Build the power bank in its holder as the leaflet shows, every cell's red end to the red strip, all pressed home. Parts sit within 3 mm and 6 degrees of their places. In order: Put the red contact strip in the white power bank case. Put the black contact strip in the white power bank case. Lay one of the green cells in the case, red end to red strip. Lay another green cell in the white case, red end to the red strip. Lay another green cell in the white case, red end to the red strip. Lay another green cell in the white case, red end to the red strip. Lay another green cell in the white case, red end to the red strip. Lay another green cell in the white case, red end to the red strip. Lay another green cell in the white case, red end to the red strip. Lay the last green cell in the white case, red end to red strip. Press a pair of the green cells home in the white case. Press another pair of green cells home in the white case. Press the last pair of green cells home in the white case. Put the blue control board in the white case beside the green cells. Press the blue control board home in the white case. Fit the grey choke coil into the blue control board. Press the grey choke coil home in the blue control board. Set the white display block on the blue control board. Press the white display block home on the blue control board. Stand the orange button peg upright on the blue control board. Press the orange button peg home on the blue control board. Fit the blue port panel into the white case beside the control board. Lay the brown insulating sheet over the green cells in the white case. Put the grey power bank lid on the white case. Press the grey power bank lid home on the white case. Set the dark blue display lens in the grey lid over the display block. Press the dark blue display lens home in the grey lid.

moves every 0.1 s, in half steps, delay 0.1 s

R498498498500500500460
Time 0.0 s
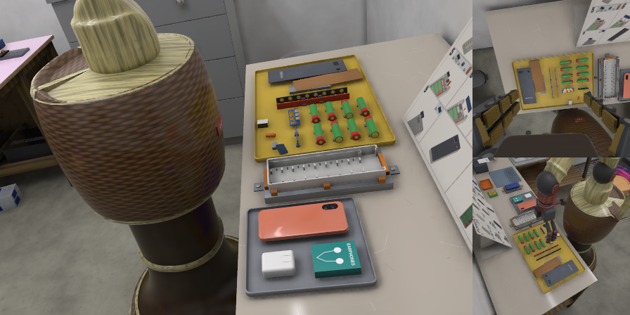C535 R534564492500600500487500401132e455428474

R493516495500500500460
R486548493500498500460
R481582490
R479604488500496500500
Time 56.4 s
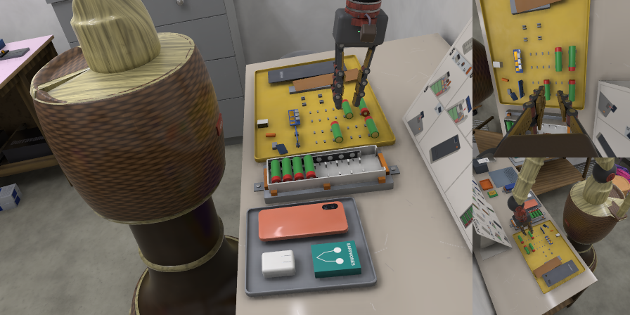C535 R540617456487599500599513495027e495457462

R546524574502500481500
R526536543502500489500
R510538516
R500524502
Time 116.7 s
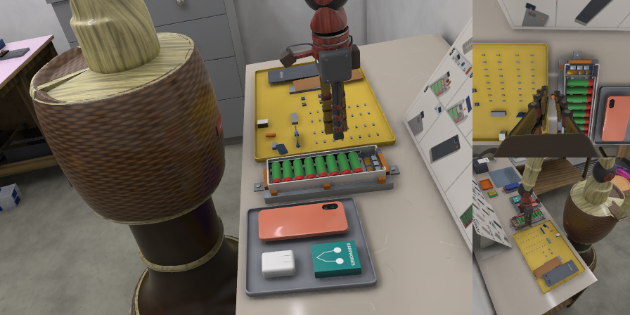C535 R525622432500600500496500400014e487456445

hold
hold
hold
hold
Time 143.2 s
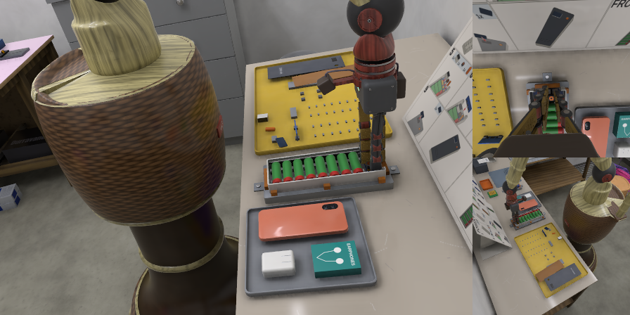C535 R539628410499600500494500400012e494466432

hold
hold
hold
hold
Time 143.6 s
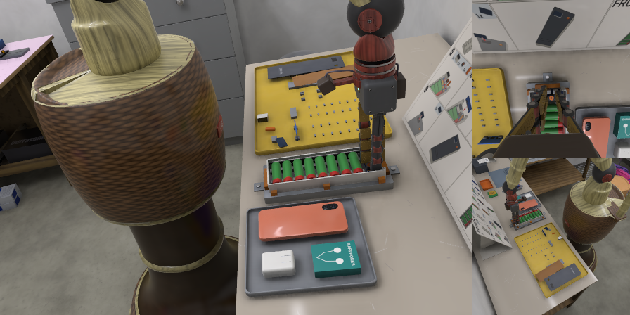C535 R539628410499600500494500400018e494466432

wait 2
R498490500
R498482500500500498482
R498486500
R498498500500500500500
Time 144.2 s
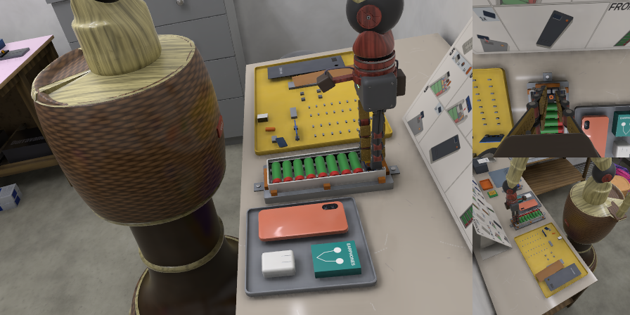C535 R539626410500600500494500400018e493464432

hold
hold
hold
hold
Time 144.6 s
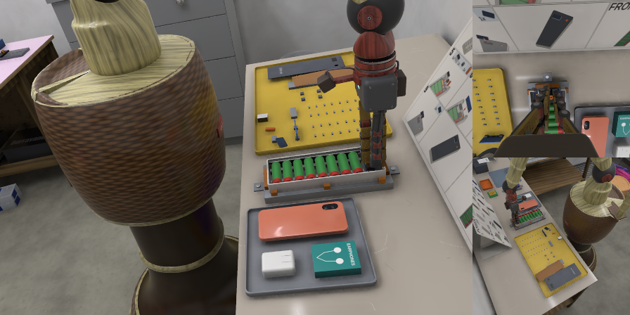C535 R539626410499600500494500400000e494465432

R498502502
R498508502
R496520501
R496528501
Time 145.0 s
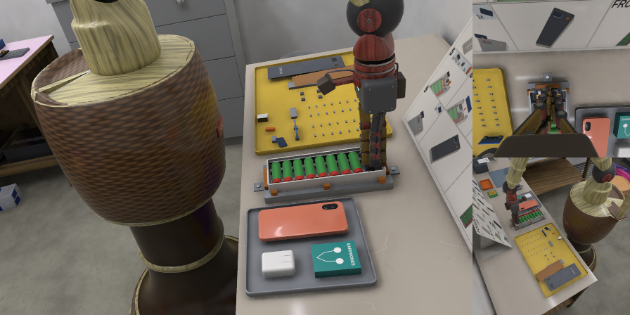C535 R539628410499600500494500400000e495466431

R496530501
hold
R496516501
R496502501
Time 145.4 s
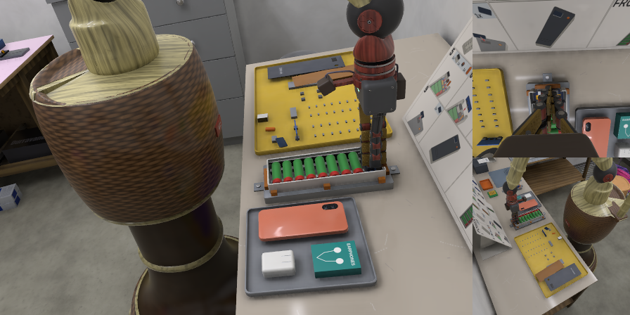C535 R539628410499600500494500400000e495467431

R496498501
hold
hold
R496488499
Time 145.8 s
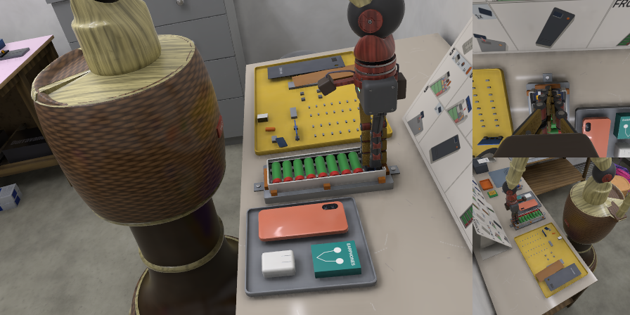C535 R539628410499600500494500400000e495466432

R494472499500500500521
R490452509
R479442525
R458452559
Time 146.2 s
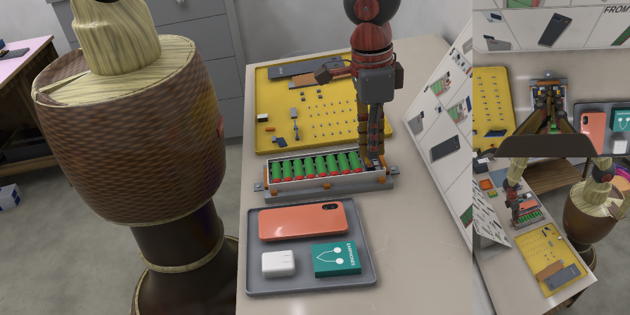C535 R537620412500600500494500400000e489459435

R437474590500502500500
R424490606500504500500
R424496608
R424500606500502500500
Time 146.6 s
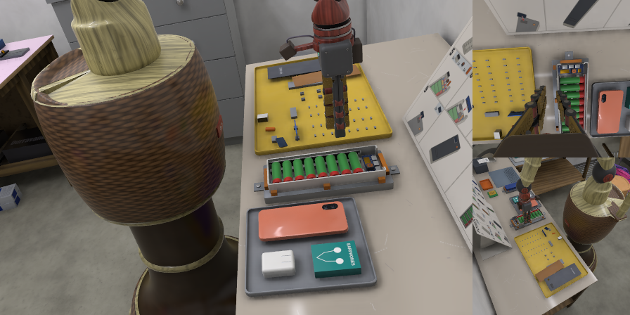C535 R522617433500600499493499400027e482451447

R424502606502504500500
R424500606
R422500606502502502500
R423502604502502502500
